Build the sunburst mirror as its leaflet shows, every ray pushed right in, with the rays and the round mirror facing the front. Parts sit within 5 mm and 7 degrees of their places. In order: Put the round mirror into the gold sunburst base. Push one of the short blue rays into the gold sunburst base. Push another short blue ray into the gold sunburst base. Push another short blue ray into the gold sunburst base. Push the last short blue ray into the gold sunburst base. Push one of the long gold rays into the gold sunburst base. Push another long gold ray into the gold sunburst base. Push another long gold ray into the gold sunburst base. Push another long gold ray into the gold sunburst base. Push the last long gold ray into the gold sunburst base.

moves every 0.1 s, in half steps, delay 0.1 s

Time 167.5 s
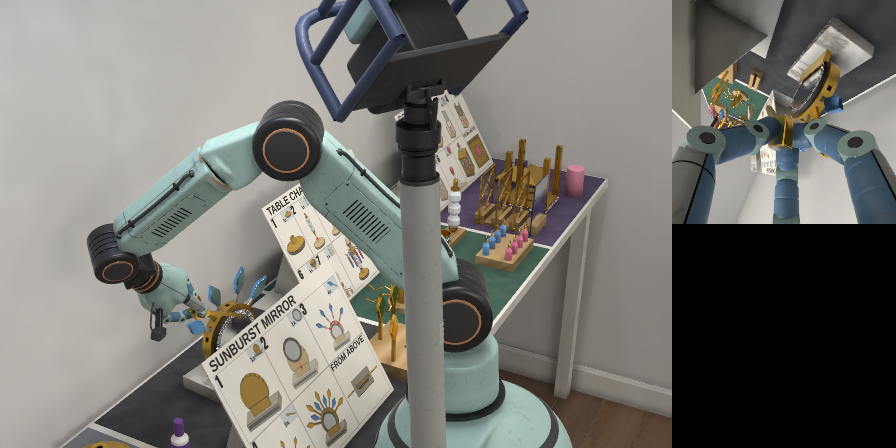C526 R435723626539574554418502557003t500489645i505507643m494506643e480631589

R436586498514500493500
R435582514512500493500
R447564534508498496500
R468534553507498497500
R486510549
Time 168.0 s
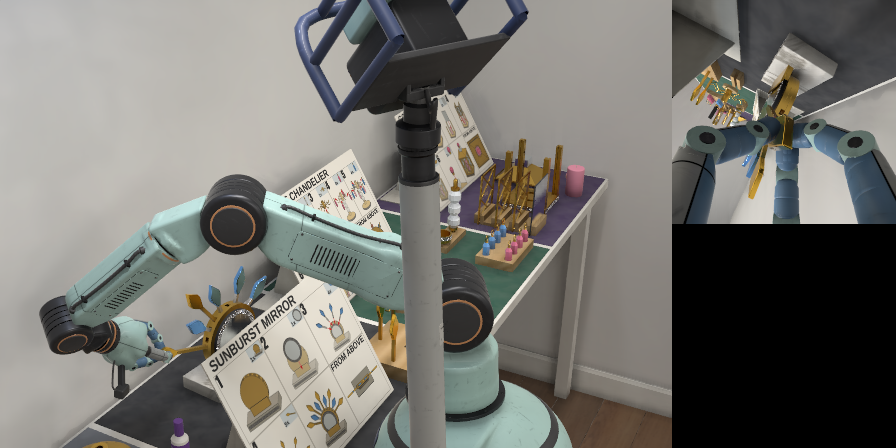C526 R417747626546563563419501558003t500489645i505507643m494506643e461659587

R496500524
hold
hold
hold
R504504505503500499500
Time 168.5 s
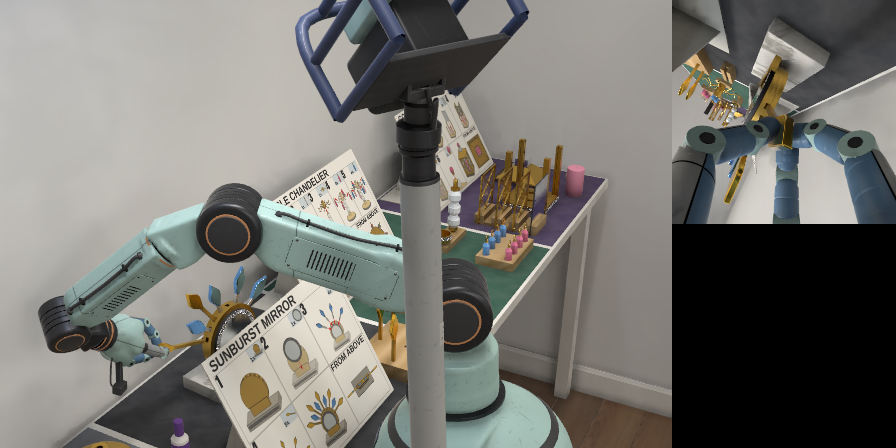C526 R415748632546562564418500558003t500489645i505507643m494506643e459662590

R509508508506500499500
R509508508
R508504510
R508504510
R509504511
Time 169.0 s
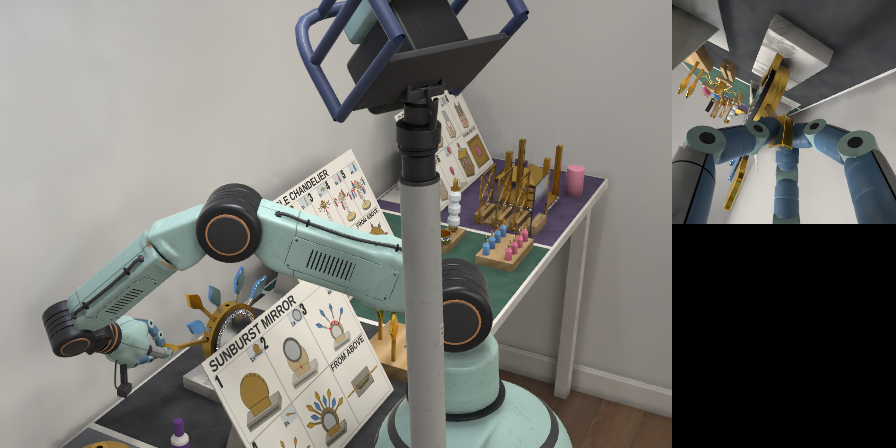C526 R417749634546560566418499557003t500489645i505507643m494506643e459663590

R511506515
R514506519
R514508519
R512508518
R507504512
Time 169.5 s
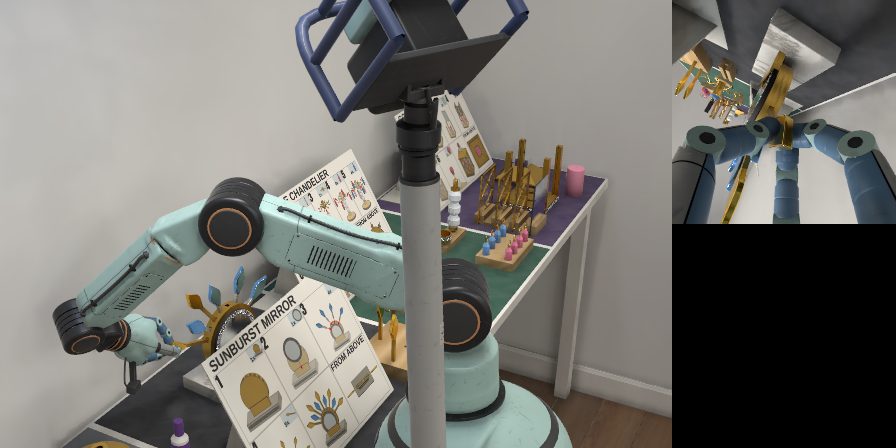C526 R419751638546560566418499558003t500489645i505507643m494506643e460661593

hold
R502500501
hold
Rt500522487i480485483m520486483
Rt500508496i492494495m508495495
Rt500499500i501500500m499500500
Rt500497500i502501500m498501500
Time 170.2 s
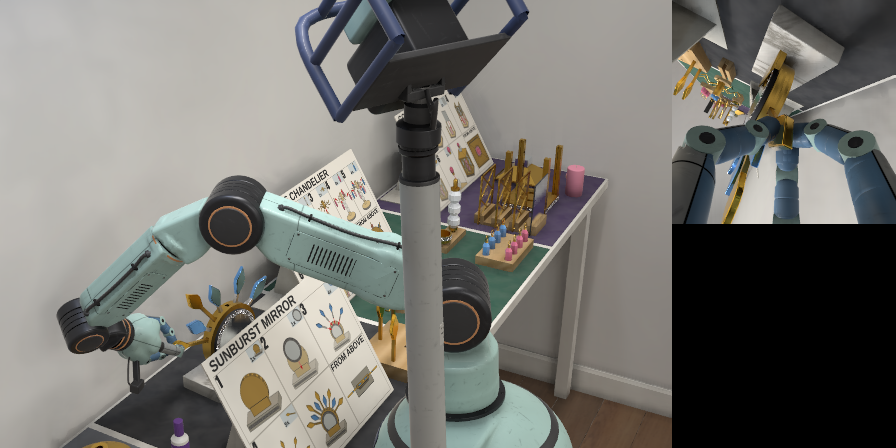C526 R421751640546560566418499558004t500488646i505507643m494507643e460661594

Rt500496500i504502500m496502500
Rt500491500i509503502m492503502
Rt500491500i510503502m490503502
R500500500t500494500i509502502m492503502
Rt500498501i506502502m494502502
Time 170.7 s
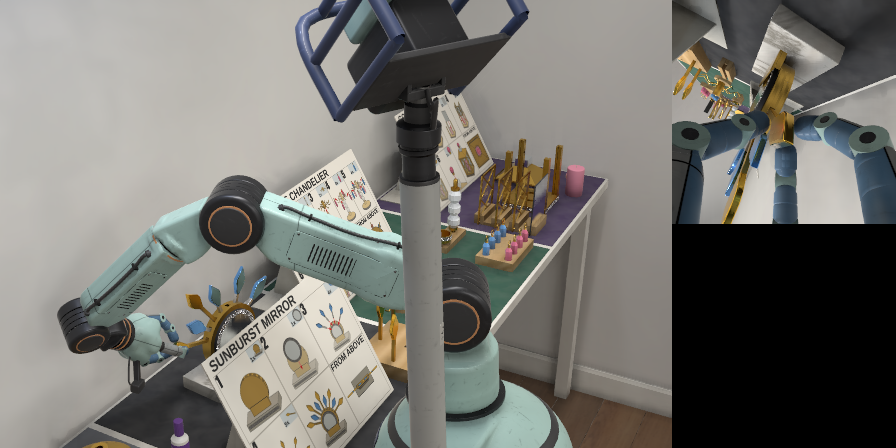C526 R421752640546560566418499558023t500477646i515510645m485510645e460661594

hold
R498498496
R486488481i501500500
R478476465i501500500
R488458458498500499500
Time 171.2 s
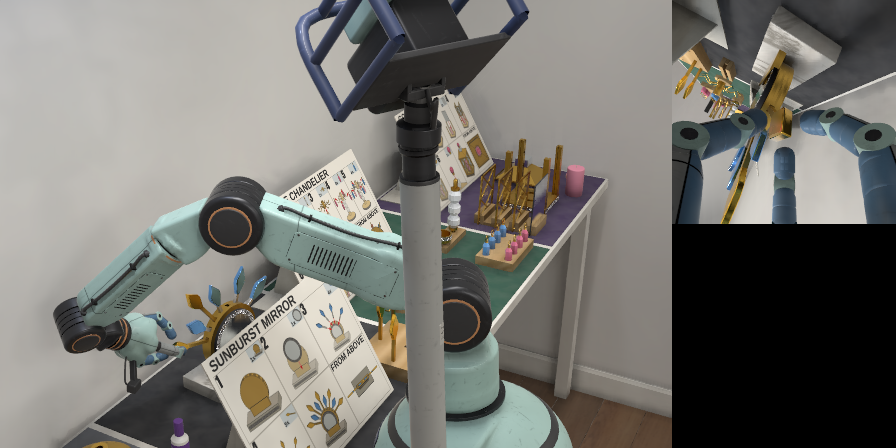C526 R419750637546560566418499557030t500477647i519512647m481512646e460661593

R508442460496500502500
R535424470492500504500
R558416479488500507500
R571416488486500507500
R578418495483500508500
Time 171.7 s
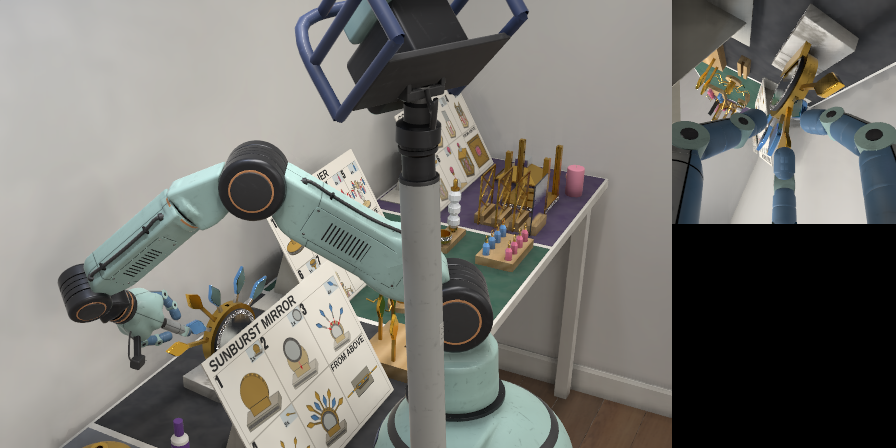C526 R426732629542566562418500557030t500477647i520512647m481512646e469644589

R584422501482500509500
R588428506479500510500
R592436514478500511500
R596442519478500511500
R597450525478500511500
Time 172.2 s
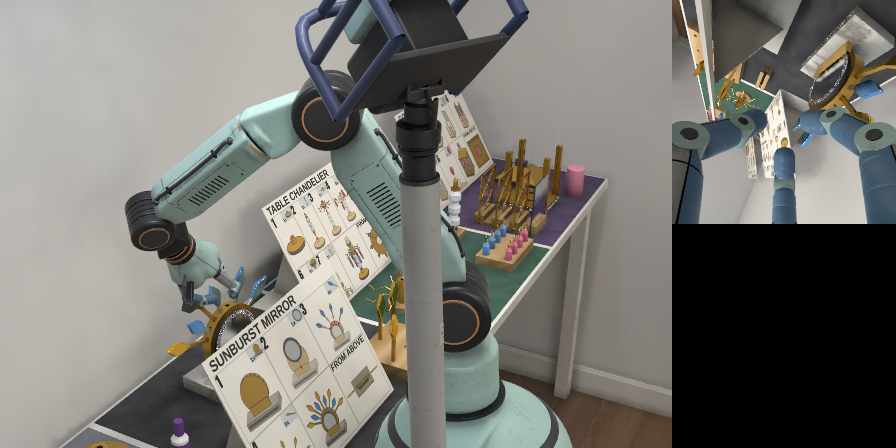C526 R450713630534580549417501555030t500477647i520512647m481512646e497617592

R600460532477500513500
R601474537477498513500
R602484543477498513500
R600496549477500513500
R598508552477500513500
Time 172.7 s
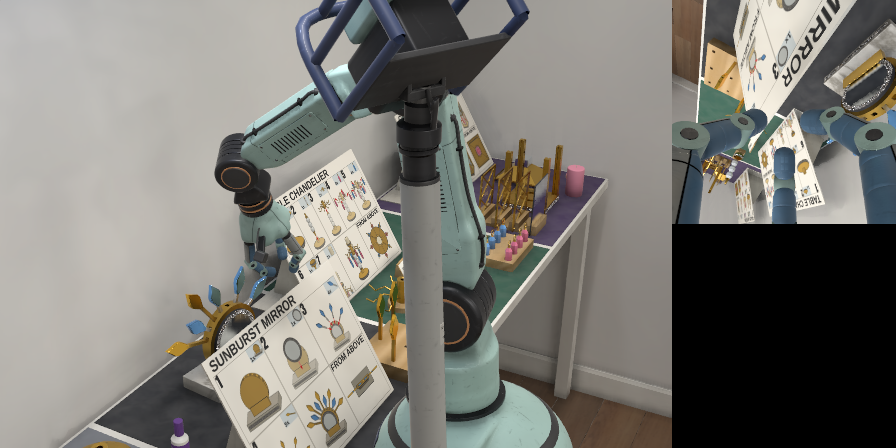C526 R477705639522593531415502553030t500477647i520512647m481512646e530604592

R592520553477498513500
R588530555477498513500
R584540557479498513500
R581548558482498512500
R577556557482498512500
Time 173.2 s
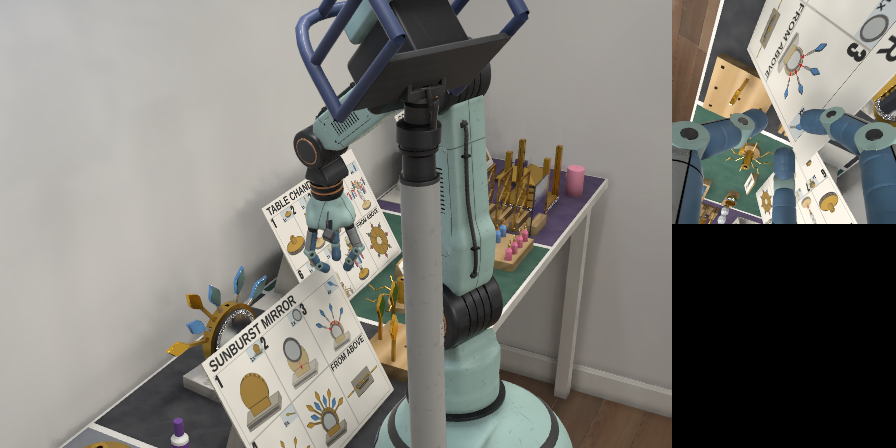C526 R501713654508599510414502551030t500477647i520512647m481512646e540603589

R574562558482498512500
R571568556483498510500
R566572552484496509500
R561578549487496508500
R557582544488498507500
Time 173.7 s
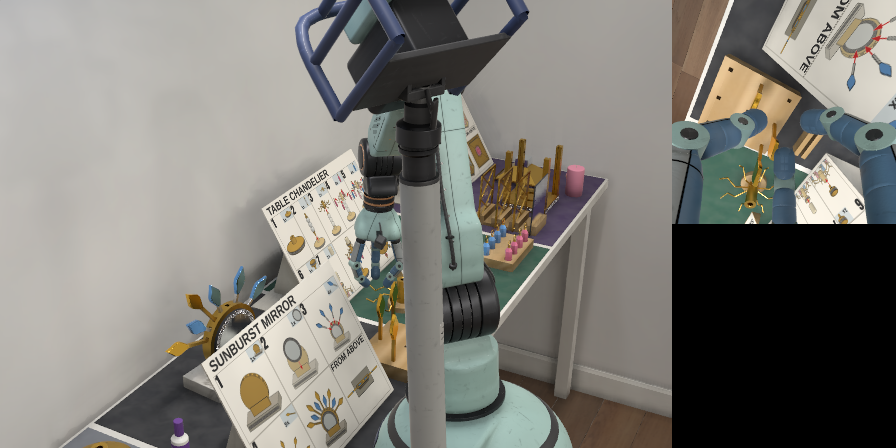C526 R521731668497600494413500549030t500477647i520512647m481512646e535607609

R543574532492500504500
R528562519496500502500
R513536506
R503512499500500500500
R498502499
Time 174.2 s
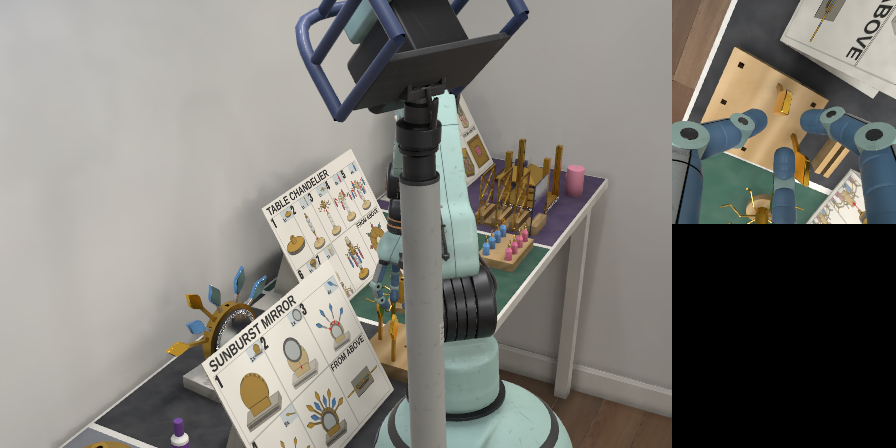C526 R529746674493599488413500548030t500477647i520512647m481512646e536615629

hold
hold
hold
R498516499
R498532496
R496538495
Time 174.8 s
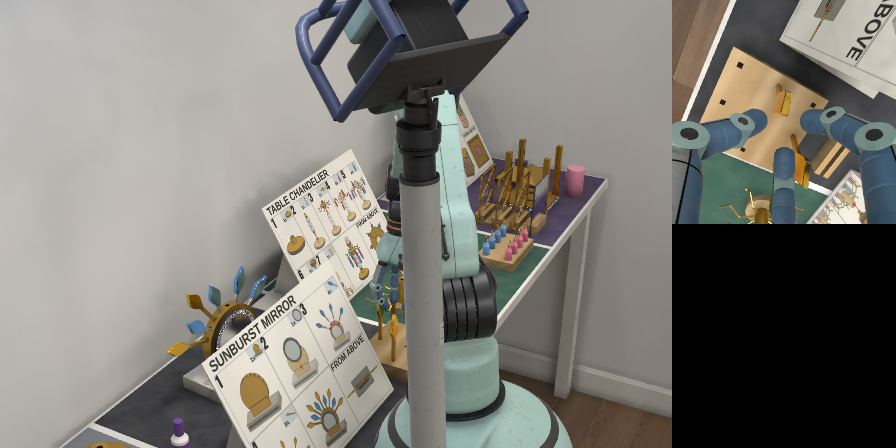C526 R529747674493599488413500548030t500477647i520512647m481512646e536615630

R496536495
R498534496500500500500
R498532496
R498520499
hold
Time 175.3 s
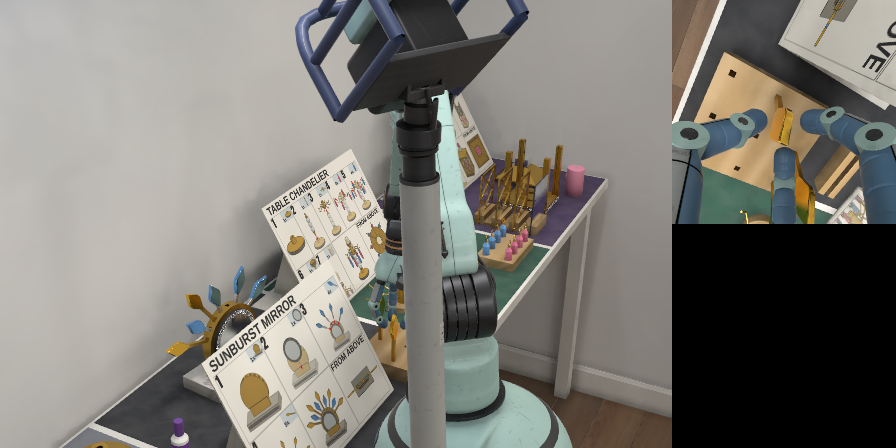C526 R528757673493599487413500548030t500477647i520512647m481512646e535620637

hold
hold
Rt500506500i496497500m504497500
hold
Rt500506500i496497500m504497500
Rt500506500i495497500m504497500
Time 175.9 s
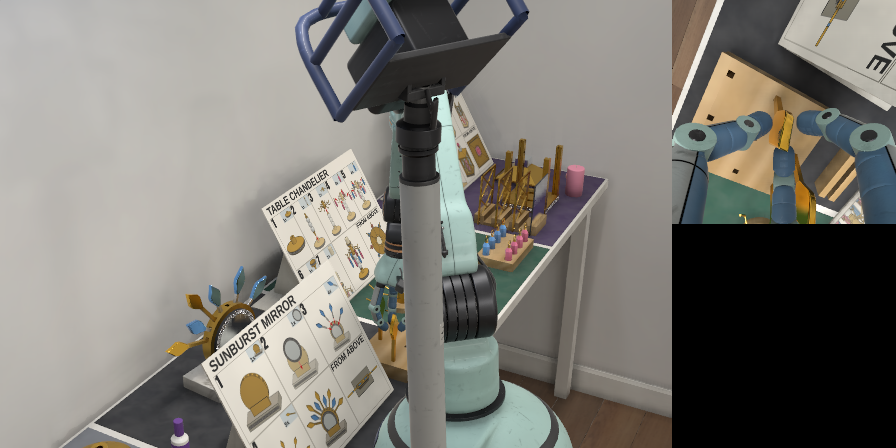C526 R528758673493599488412500548022t500482647i517509647m484509647e535620638

Rt500506500i495497500m504498500
Rt500506500i495497500m505498500
Rt500502499i499499499m501500499
Rt500512493i486491491m514491491
Rt500522485i473484479m526483479
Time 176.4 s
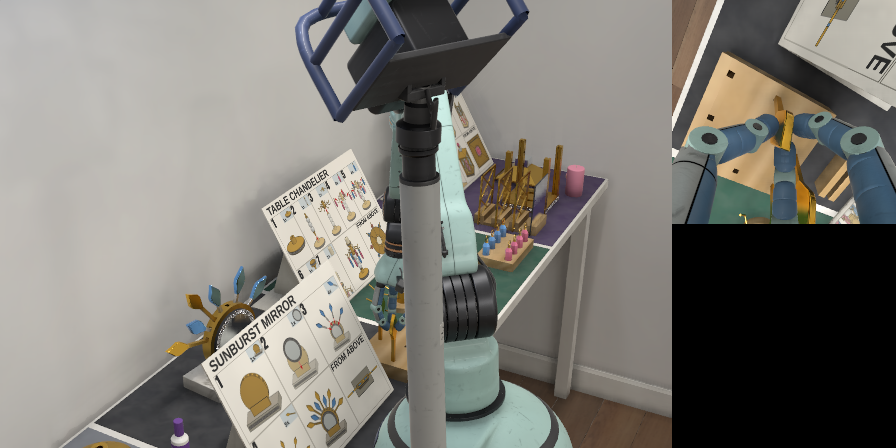C526 R528758673493599488413500548013t500487647i512508647m487508647e535620638

Rt500529479i467480470m532479471
R500488500i474480476m525481477
R500468500i476480477
R500454500t500527481m524480477
R498448499i477479477
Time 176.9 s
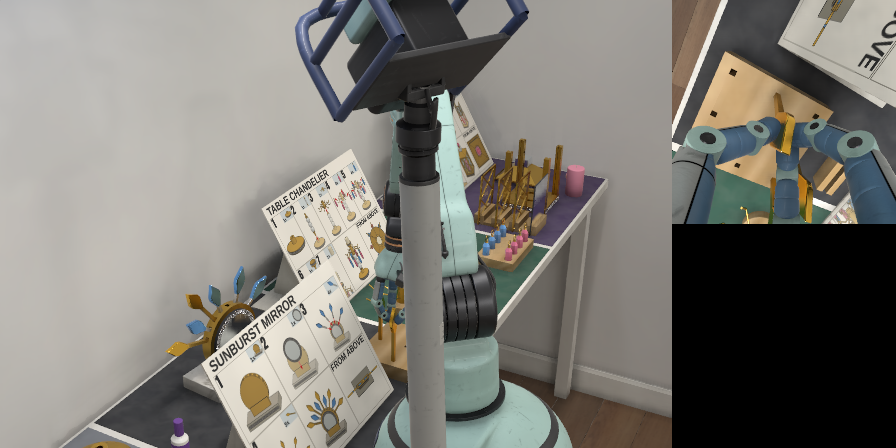C526 R528754673493599488412500548003t500489645i505507643m494507643e535619635

R495438497
R487420494m523479478
R480408491
R475402488500502500500
R470404484t500528481i478478477m522479478
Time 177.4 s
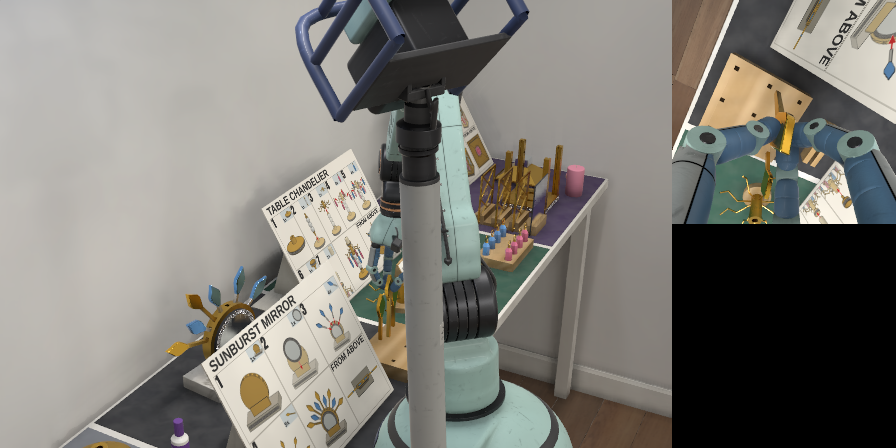C526 R525733671493599488413500549003t500489645i505506643m494506643e536610619

R464404482497502501500
R459404482497502501500
R455408481
R450412481498502499500t500528480i479478478m521478479
R447416478499504502500
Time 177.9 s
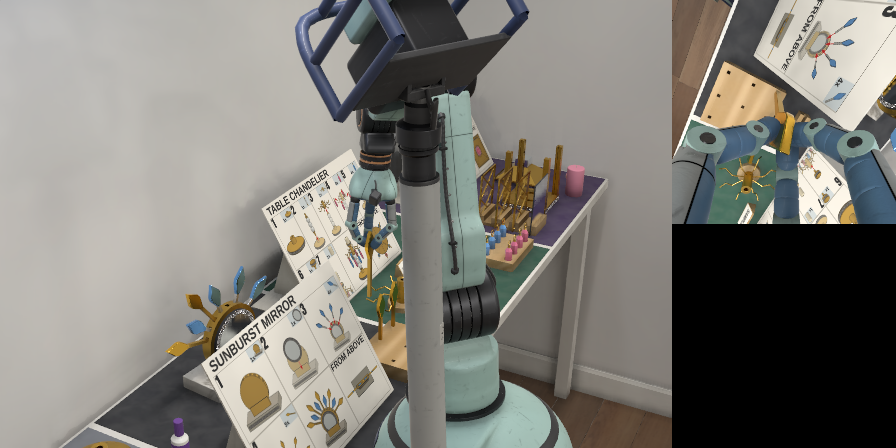C526 R515709667493599489414500550003t500489645i505506643m494506643e538604600

R440418478499504502500
R435422478
R427430479497502501500i480478479m520478480
R419440481497504501500
R408456486499504502500
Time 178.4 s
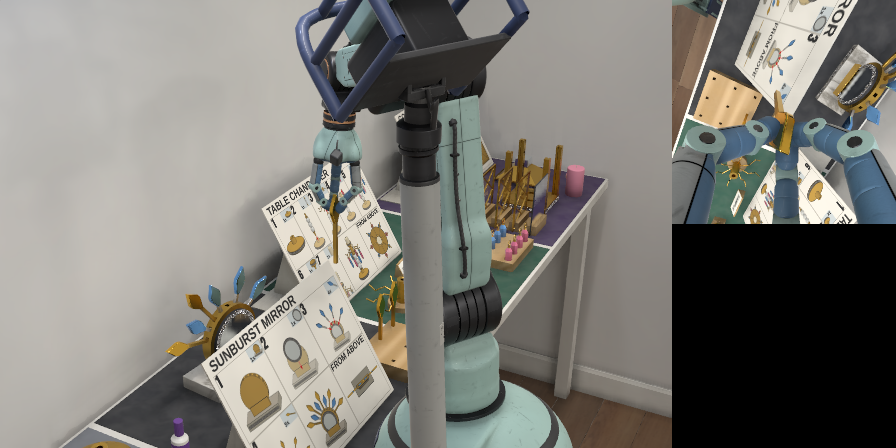C526 R496685660493599489415500553003t500488646i505506643m494506643e539603592

R400476490t500529479i481477479m519478480
R397498498499502502500
R398522508499504502500
R404542517i482477480m518477481
R412554522499502502500
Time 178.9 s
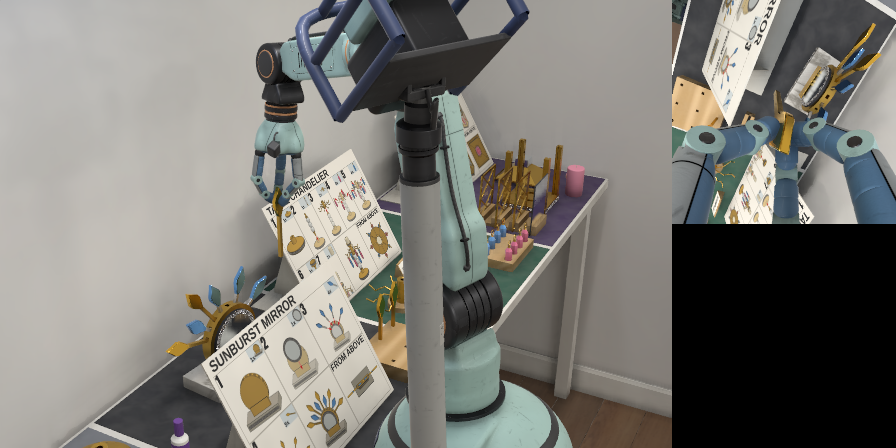C526 R469683659493599489417501556003t500488646i505506643m494506643e531605600

R419562527501502503500
R425570531501502503500
R433578534501504503500t500530478i483477481m517477481
R439582536
R451578532m516477482
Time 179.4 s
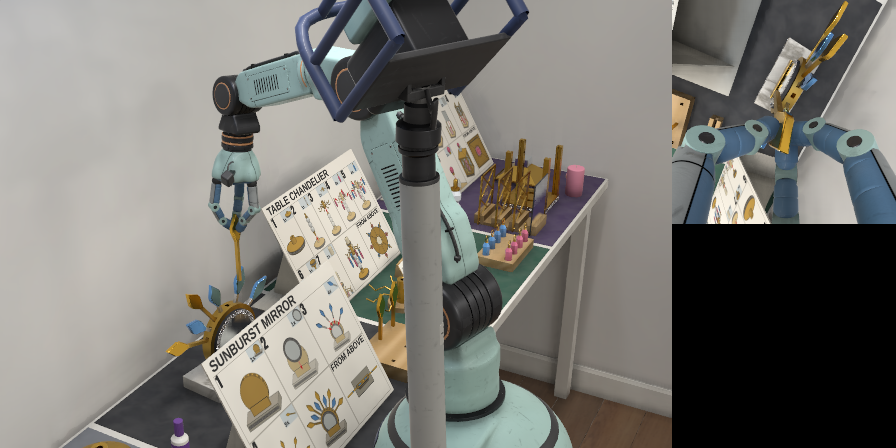C526 R449701667493599488418501558003t500488646i506505643m494505643e515614614

R466570525
R483550515i484477482m515477482
R494522505
hold
Ri485477483m514476483
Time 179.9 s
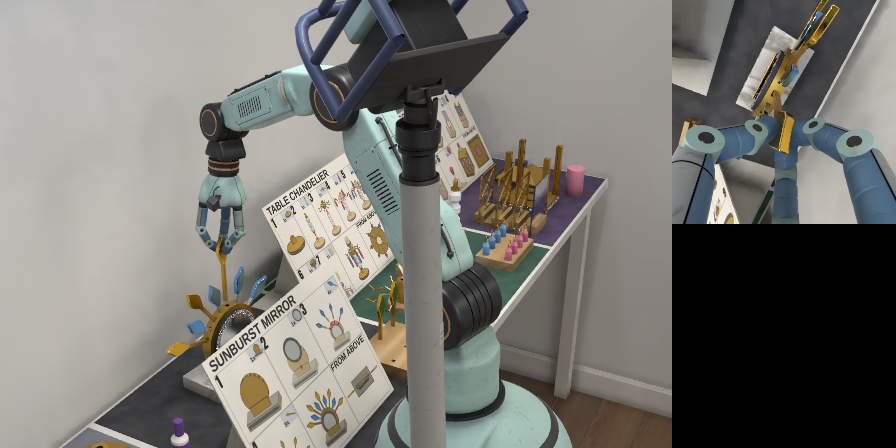C526 R442713671492599489418500558003t500488646i506505643m494505643e506621622

hold
R503504502
R507510505503502499500
R507514505t500531477i486476483m513476484
R502512501
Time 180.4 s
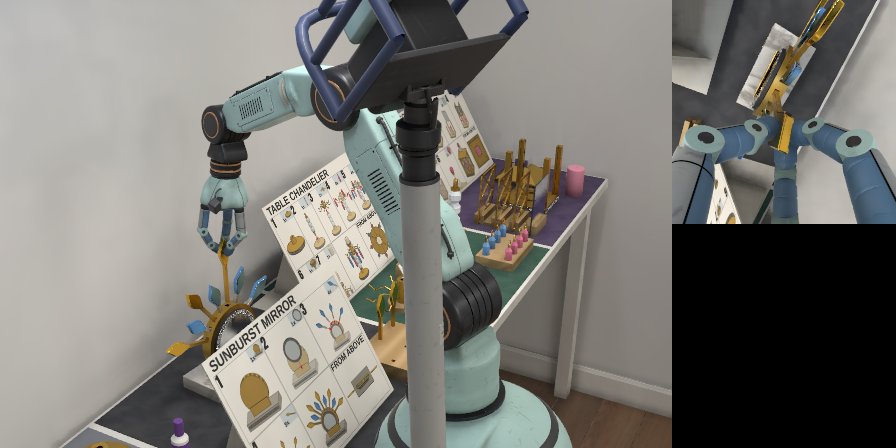C526 R443715672492599490419499558003t500487646i506505644m494505643e506621622

R500512500
R500516500
R500520500
R500528500t500532477i487476484
R500538500t500529482i473483474m527483475
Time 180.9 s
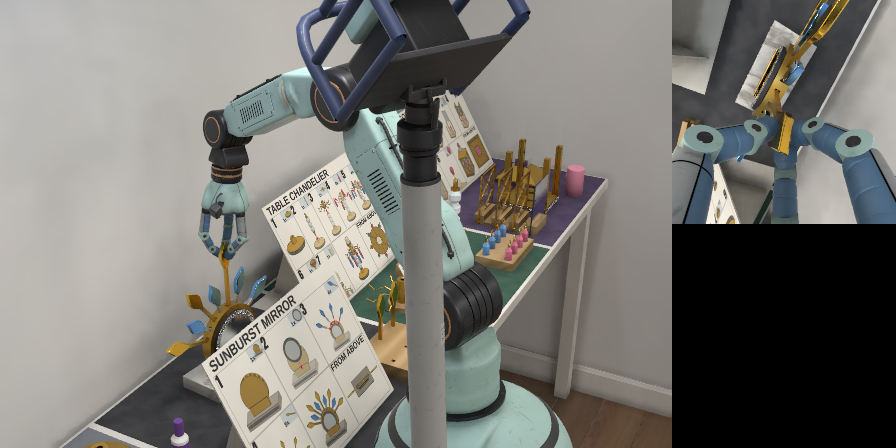C526 R443717672491599490419499558003t500487645i506505644m494505643e506621622

R500546500
R500548500
hold
Rt500527482
hold
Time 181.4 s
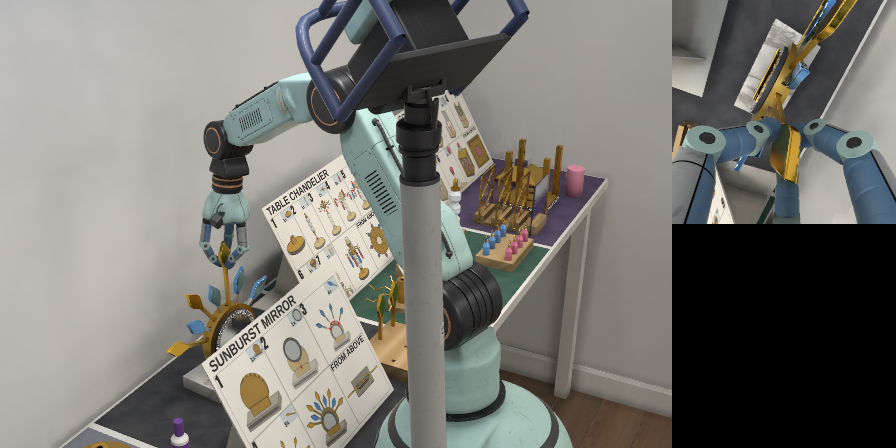C526 R444723672492599490419499558002t500489645i505506643m495506643e504623624

R498502499
Rt500515492i485489489m514490489
Rt500501500i499500500m501500500
Rt500498500i502501500m498501500
Rt500496500i503502500m497501500
Rt500492499i509503500m492503500
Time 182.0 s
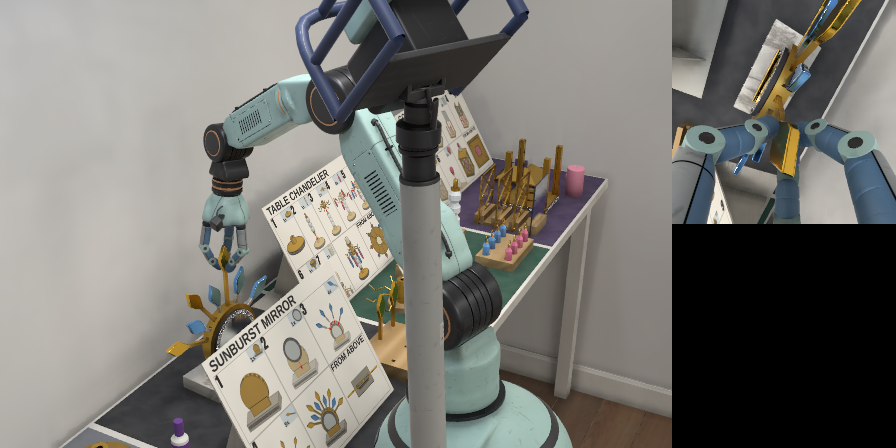C526 R443723672492599490419499558007t500487646i506508645m493508644e504623624

Rt500490500i510503501m491503502
Rt500493501i510503502m491503503
Rt500497501m493502502
R500486500i504501501
R501462503
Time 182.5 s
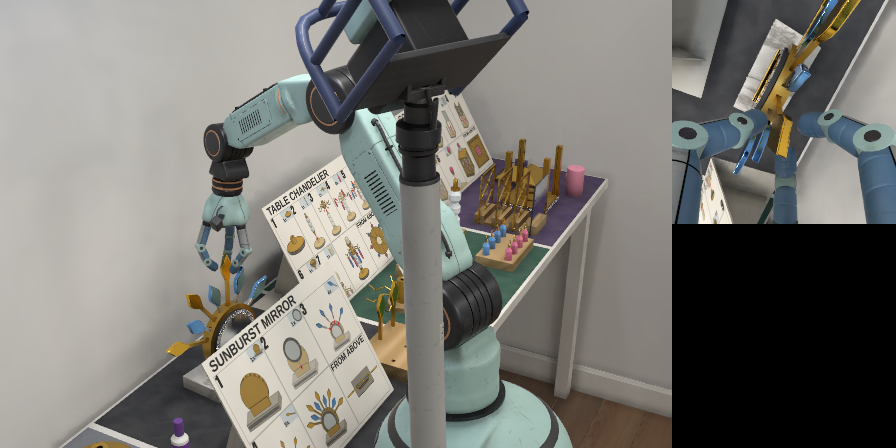C526 R443723672492599490419499558027t500477646i517511646m483511646e504623624

R511446505
R525440510
R548450518501500498500
R577474533504498498500
R591498540
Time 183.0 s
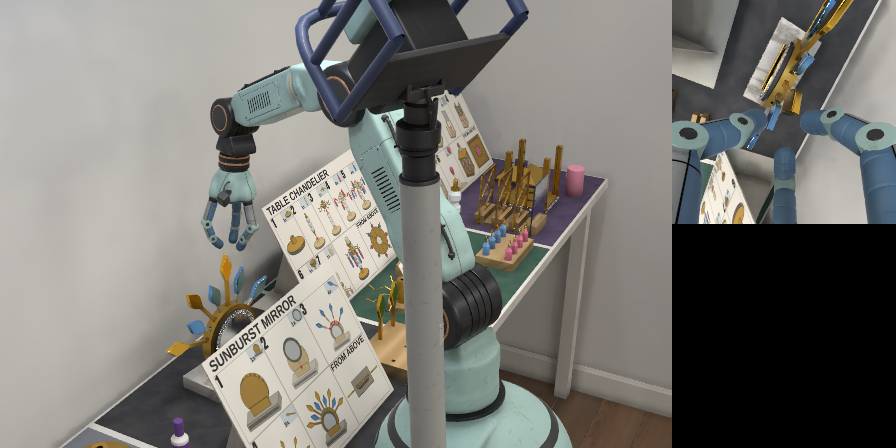C526 R447711674492599490419499558030t500477647i519512646m481512646e510618621

R594516543502496497500
R593530544503494495500
R591536540505496496500
R591540538505496496500
R590544532505494496500
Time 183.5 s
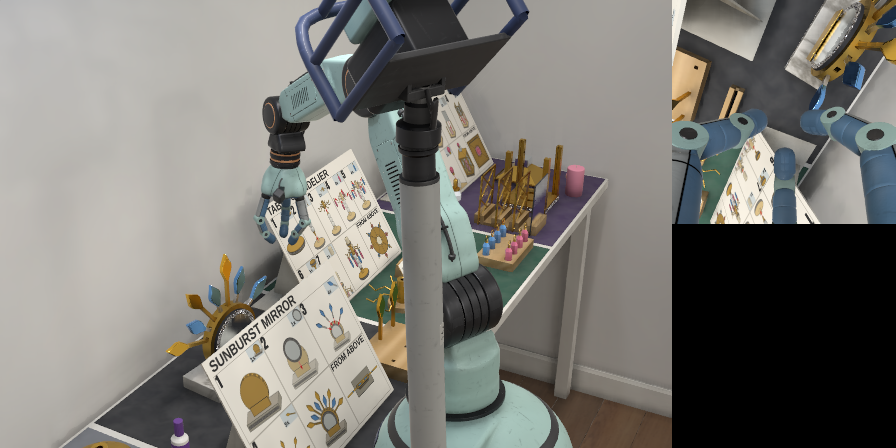C526 R475715686494600494417499555030t500477647i520512646m481512646e519616623

R590548528505494496500
R592548522505496496500
R591548516505496496500
R590552513505496496500
R589556508503496495500
